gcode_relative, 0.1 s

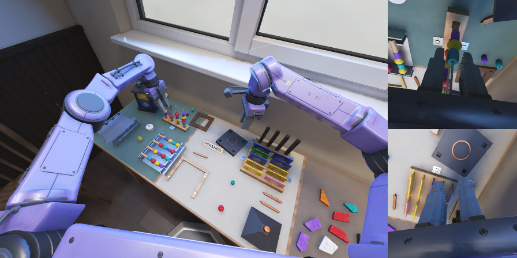R 521 -140 182, 0 0 -100, 100 8 0, 22. L 653 224 99, -15 -31 -94, 91 -42 0, 25. Base. Head 7 52. Camera 125 9 625, 61 8 -79, 12 -99 0

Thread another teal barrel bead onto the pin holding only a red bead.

T2 G91 G1 X0.0 Y0.0 Z9.7 A0.0 B0.0 C0.0 S29.7
